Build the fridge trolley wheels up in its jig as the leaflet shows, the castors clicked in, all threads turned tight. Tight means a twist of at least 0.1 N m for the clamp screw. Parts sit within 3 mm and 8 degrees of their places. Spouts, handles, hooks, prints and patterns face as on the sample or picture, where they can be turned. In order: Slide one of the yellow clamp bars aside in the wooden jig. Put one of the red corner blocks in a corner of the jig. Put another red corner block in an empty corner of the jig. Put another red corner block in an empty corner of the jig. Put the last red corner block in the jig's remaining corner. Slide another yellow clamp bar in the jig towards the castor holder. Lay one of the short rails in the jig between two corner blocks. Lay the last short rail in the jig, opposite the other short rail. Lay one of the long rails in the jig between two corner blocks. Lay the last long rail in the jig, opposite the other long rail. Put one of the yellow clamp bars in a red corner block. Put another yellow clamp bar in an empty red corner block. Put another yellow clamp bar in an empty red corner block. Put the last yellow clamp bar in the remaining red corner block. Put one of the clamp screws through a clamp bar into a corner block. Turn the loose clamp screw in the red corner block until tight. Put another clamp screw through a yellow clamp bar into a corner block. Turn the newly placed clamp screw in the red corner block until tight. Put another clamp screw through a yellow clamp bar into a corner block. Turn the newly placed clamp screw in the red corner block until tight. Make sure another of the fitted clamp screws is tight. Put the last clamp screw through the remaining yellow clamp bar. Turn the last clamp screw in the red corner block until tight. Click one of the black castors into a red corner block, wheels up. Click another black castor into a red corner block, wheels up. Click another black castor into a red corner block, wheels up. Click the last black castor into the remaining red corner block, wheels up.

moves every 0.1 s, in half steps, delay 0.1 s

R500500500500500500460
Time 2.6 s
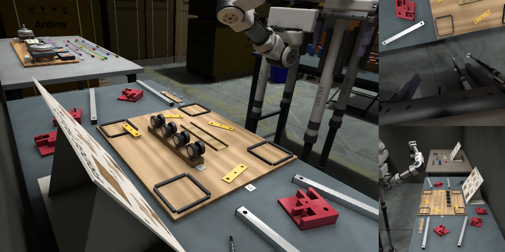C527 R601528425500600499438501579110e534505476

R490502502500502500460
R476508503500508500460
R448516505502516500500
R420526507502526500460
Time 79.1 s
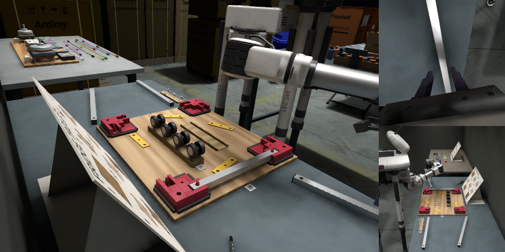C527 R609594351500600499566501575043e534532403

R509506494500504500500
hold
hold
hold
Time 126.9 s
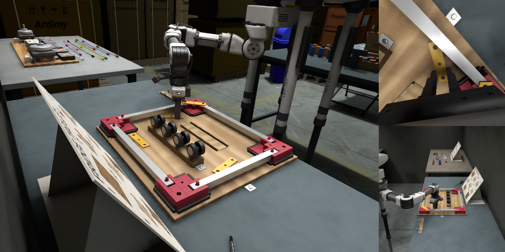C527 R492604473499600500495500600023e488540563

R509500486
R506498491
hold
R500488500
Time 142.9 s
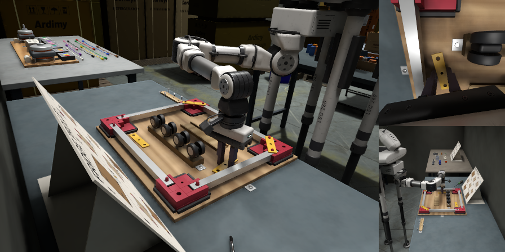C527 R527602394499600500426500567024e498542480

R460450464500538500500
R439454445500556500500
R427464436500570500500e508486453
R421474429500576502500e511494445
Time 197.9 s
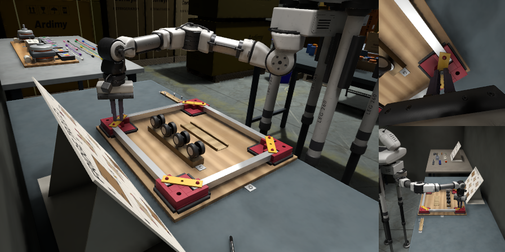C527 R442596446500600501402500480010e502536514

R500500500500536500500
R500500500500528500500
hold
hold
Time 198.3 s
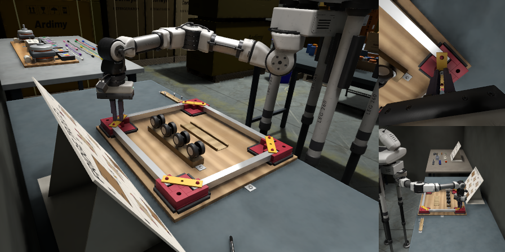C527 R442596446500600501400500497010e502535514

R500500500500520500500
R500500500500536500500
R500500500500528500500
hold
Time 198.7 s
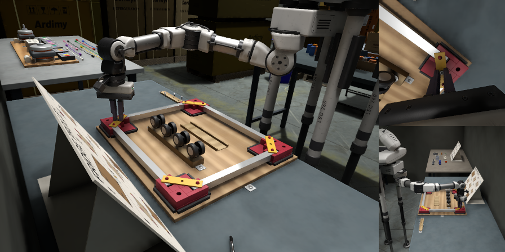C527 R442596446500600501401500513010e502535514

hold
R500500500500520500500
R500500500500536502500e500502502
R500500500500528502500
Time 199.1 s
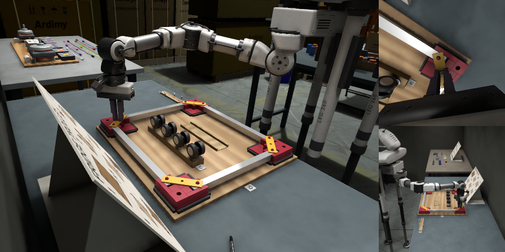C527 R442596446500600501403500524010e502535514

hold
hold
R500500500500500500510
R500500500500500500508
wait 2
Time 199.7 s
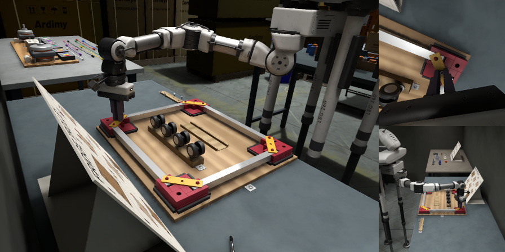C527 R442596446499600501405499532010e502535514

hold
hold
R500500500500494500500
R500500500500458500500
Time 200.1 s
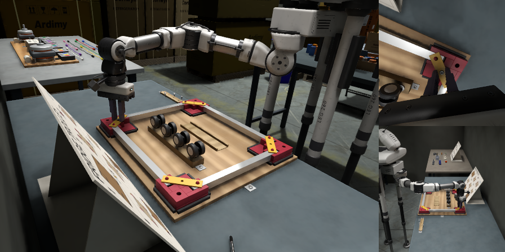C527 R442596446499600501405499531018e502535514

R500500500500420498500
R500500500500402498500
R500500500500400500500
R500500500500398500500
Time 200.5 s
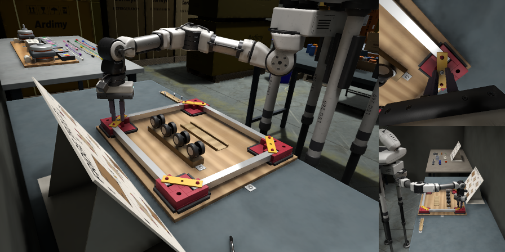C527 R442596446500600501403500475018e502536514

R500500500500398500500
R498500500500398500500
R498500500500398500500
R500500500500398500500
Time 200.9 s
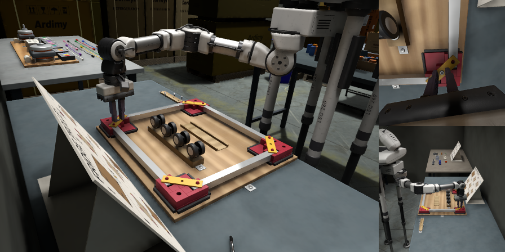C527 R442596446500600501446500416018e502538514

R502500500500398500500
R500500500500398500500
R500500500500398500500
R500500500500398500500
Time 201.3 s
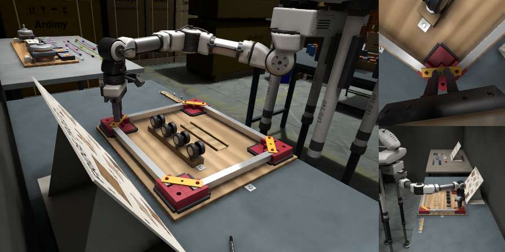C527 R442596446499600500518501402018e502539515

R500500500500400500500
R500500500500400500500
R500500500500398500500
R500500500500398500500
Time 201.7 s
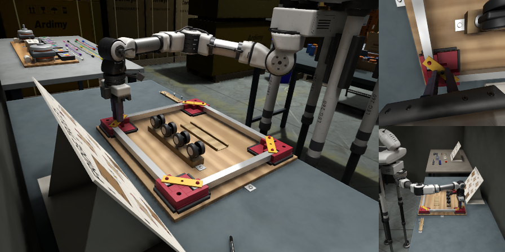C527 R442596446499600500580501440018e502540515

R500500500500402500482
R500500500500426500500
R500500500500454500500
R500500500500478500500
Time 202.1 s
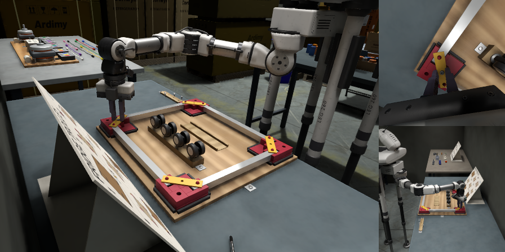C527 R442596446499600500600501497018e502540515

hold
hold
hold
hold
R500502500500544500500
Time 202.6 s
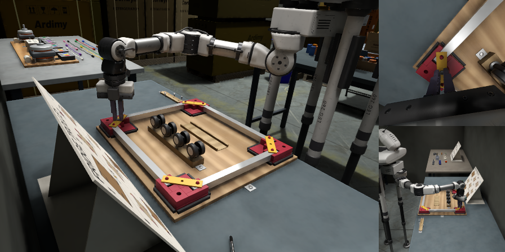C527 R442596446499600500600501503009e502540515

R500502500500588500500
R500502500500606500500e500500500
R500502500500606500500
R498502500500606500500
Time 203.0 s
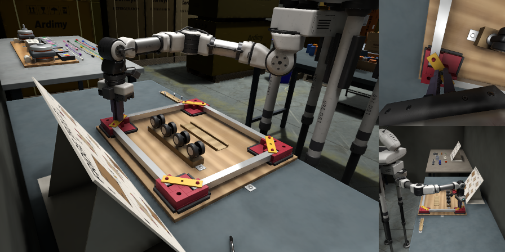C527 R442596446500600500579501438009e502540515

R498502500500608500500
R498502500500608500500
R500502500500608500500
R500502500500606500500e500500500
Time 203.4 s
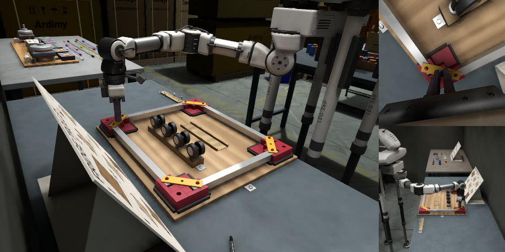C527 R442596446499600500512500401009e502538515

R500502502500606500500
R500502502500608500500
R500502500502608500500
R500502500502606500500
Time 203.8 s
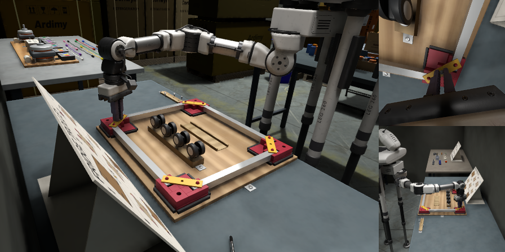C527 R442596446499600500438500421009e502537514

R500502500500602500500
R500502500500578500500
R500502500500548500500
R500502500500522500500
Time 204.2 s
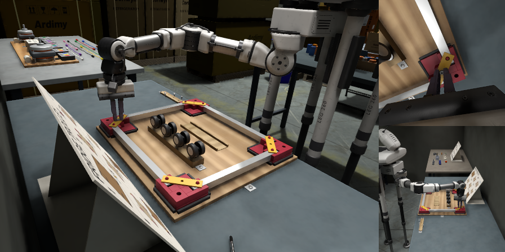C527 R442596446499600501406500467009e502536514

R500502500500508500500
hold
hold
R500502500500518500500
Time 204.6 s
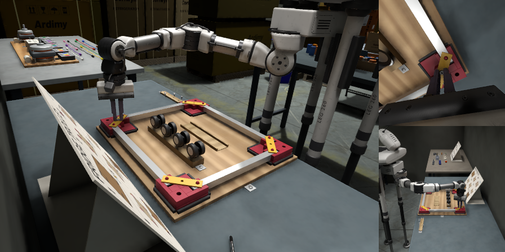C527 R442596446499600501405500470009e502536514

R500502500500534500500
R500502500500526500500
R500502500500510500500
hold
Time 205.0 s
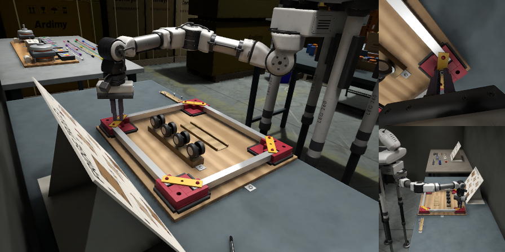C527 R442596446499600501401499487009e502535514

hold
R500502500500518500500e501508504
R500502500500534500500
R500502500500528500500
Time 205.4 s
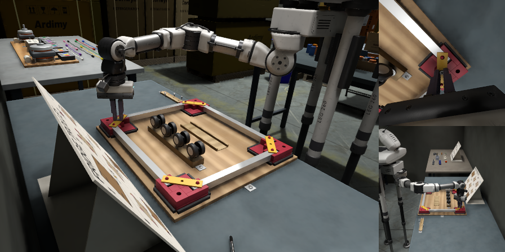C527 R442596446499600501400499499009e502536514

hold
hold
hold
R500502500500518500500
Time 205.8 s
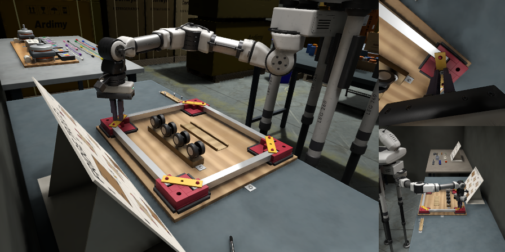C527 R442596446499600501400499505009e502536514

R500502500500534500500
R500502500500528500500
hold
hold
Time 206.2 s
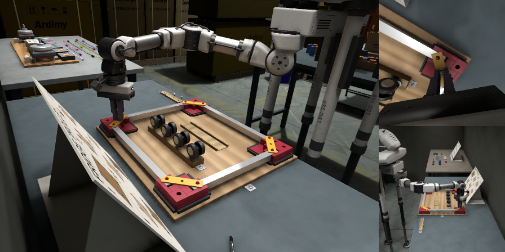C527 R442596446499600501402499522009e502535514

R500502500500520500500
R500502500500536500500
R500502500500526500500
R500502500500510500500
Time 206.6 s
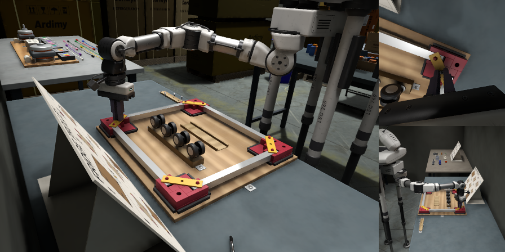C527 R442596447499600501407499537010e502535514

hold
hold
R498502498500498500510
R498502498500498500508
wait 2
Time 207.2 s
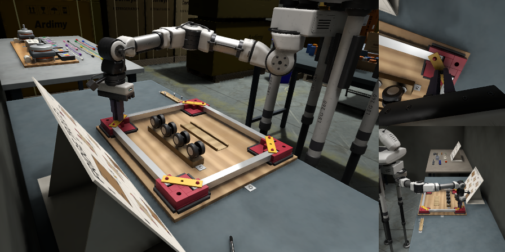C527 R442596447500600501408499538009e502535514

hold
R500500500
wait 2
R501488504500496500506
R504478509500486500500
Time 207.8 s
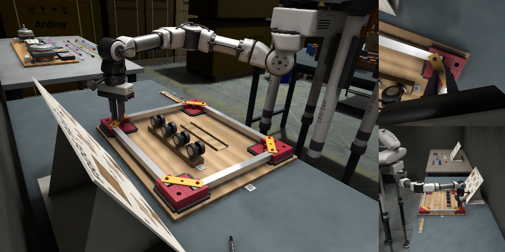C527 R442596446500600501407499538017e503534514

R509476525500460500500
R517484541500432500500
R519492551500416500500
R520496555500410500500
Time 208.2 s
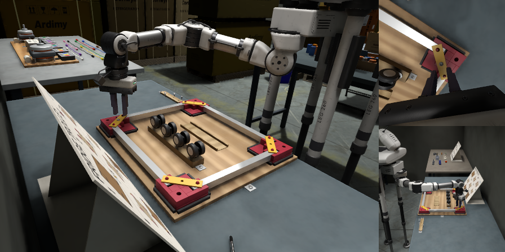C527 R445592453499600501400499503023e506533522

R520498557500408500500
R522498557500406500500
R522498557502406498500
R522500557502406498500
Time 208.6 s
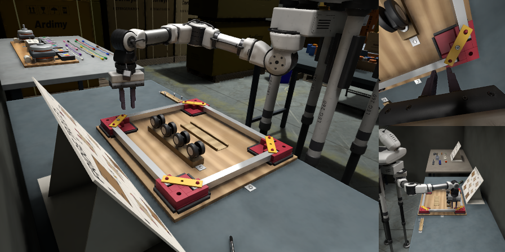C527 R449591465499600500421499439023e511534533

R520502557500408500500
R520502555500408500500
R522500555500406500500e532516546
R522500555500406500500
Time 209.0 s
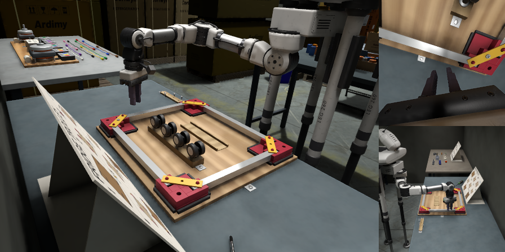C527 R453591477499600501477500403023e517536544

R520502557502408498500
R522500557502408498500
R522500557500406500500
R520500557500406500500
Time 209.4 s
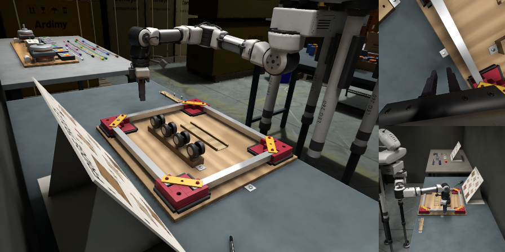C527 R458591489499600501544501410023e525538553

R520502557500406500500
R522502555500408500500
R522500555500408500500
R520500557502406498500
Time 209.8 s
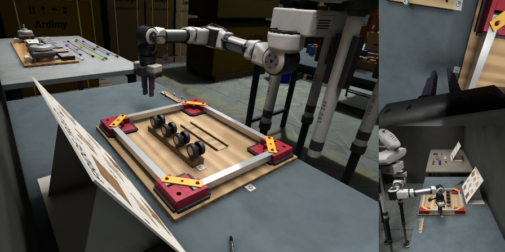C527 R462592502499600500591501458023e533540560

R522502557502406498500
R522502557500406500500
R520500557500406500500
R520500555500408500500
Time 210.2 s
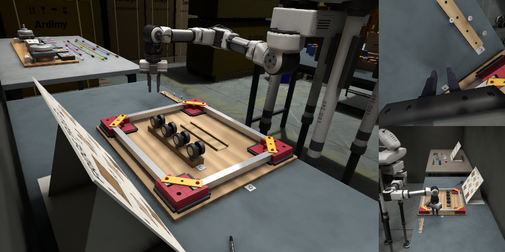C527 R467592514499600501597501525023e542542566

R522502555500408500500
R522502557502406500500
R520502557502406500500
R520504557502408498500
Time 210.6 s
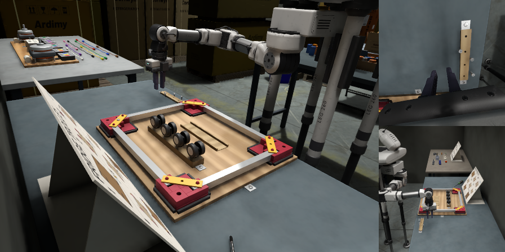C527 R471592526499600501559500581023e551544571

R520510555500412498500e538518516
R518512547500418500500
R513514534500440500500
R508514521502464500500
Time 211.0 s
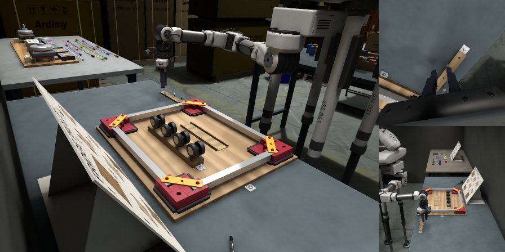C527 R475594537499600501502499600023e558547574

R504510509502484500500
R501504504500494500500
R500500500
hold
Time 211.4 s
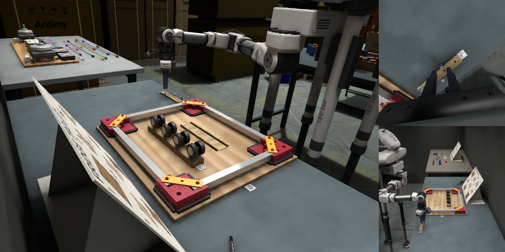C527 R476596539500600501490499600023e559547574

hold
hold
R500514500
R500526500
R498530500
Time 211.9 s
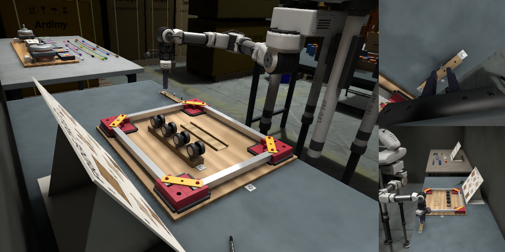C527 R476598539500600501490499600023e559549574

R498526500
R500520498
R500514498
R500508500
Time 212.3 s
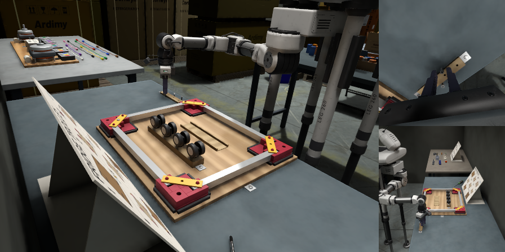C527 R476603539500600501490499600023e559551574

hold
hold
R500500500500500500477
hold
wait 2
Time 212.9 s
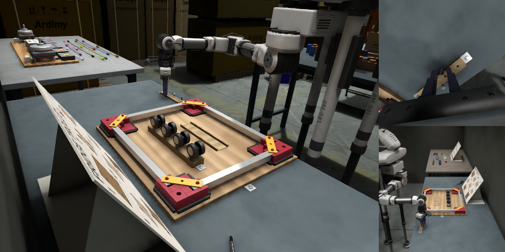C527 R476603539500600501490499600023e559551574

hold
hold
hold
hold
R500486500
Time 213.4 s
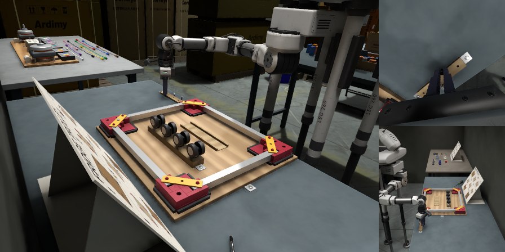C527 R476603539500600501490499600010e559551574

R502468498
R513448483500494500500
R525438466500484500500
R543444442500470500500
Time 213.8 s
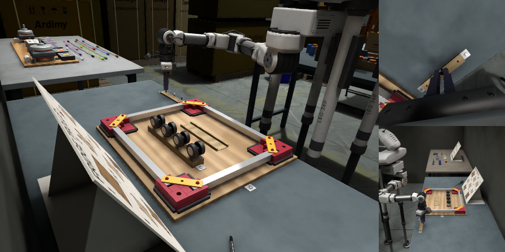C527 R479593535499600501485499599010e560546574

R558456418500460498500
R568472406500454498500
R569482403500452498500e494504499
R569488403500452498500e485506497
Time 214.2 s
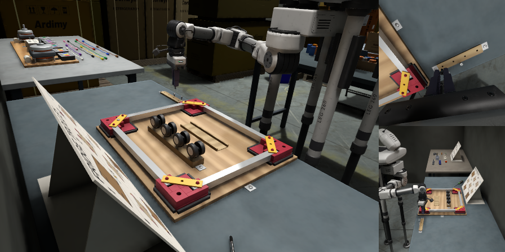C527 R492586517499600501455498589010e560543574

R569492403498454498500e478502492
R564498409498456498500
R557500420500462498500
R541504444500472500500
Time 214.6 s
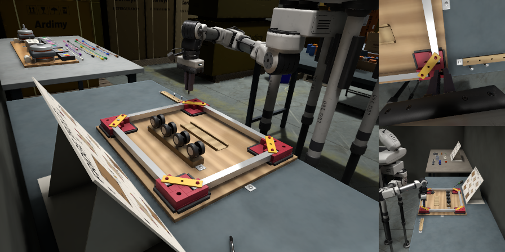C527 R505585498499600501429499570010e554543572

R524510466498484500500
R509512486
R501508496
R500504500
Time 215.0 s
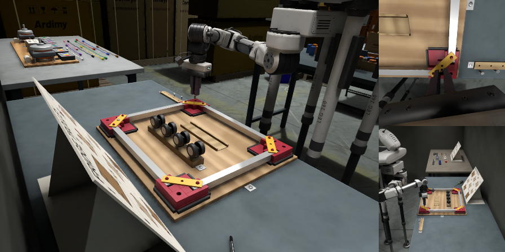C527 R509587493499600500424499565010e552544572

hold
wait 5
R498508500
R498514500
R500516498500498500500
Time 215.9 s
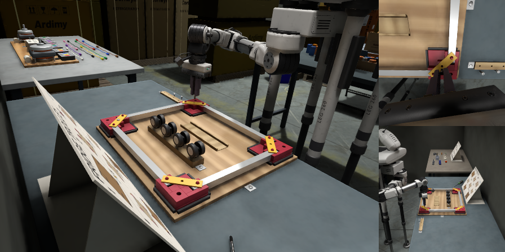C527 R508589494499600500424499565010e552545572

R500512498
R500508500
R500506500
R500506500
